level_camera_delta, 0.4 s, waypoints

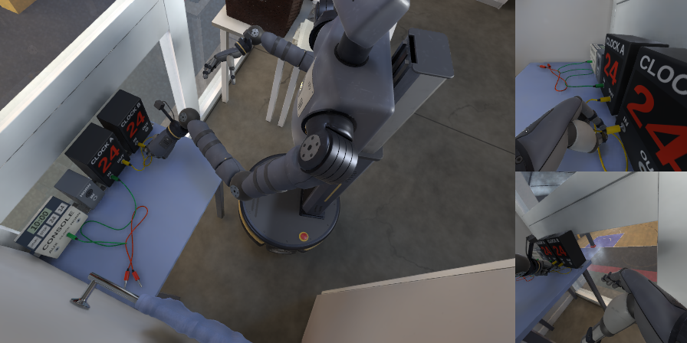R -68 960 845, -17 58 -80, -98 0 20, 96, tips 15 -12 123, 21 106 124, 4 106 125, -13 107 122, -28 104 102. L -321 1010 541, -60 76 25, 37 -1 93, 0, tips 12 -40 124, 16 -54 126, 7 -45 62, -10 -43 56, -22 -42 50. Base. Camera 1052, 8 91 41, 100 -9 0

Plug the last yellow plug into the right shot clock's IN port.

R498501501500500500500t500500500 L483500509501501501500t506478491i505523490m500500500r500500500l500500500 B500500500
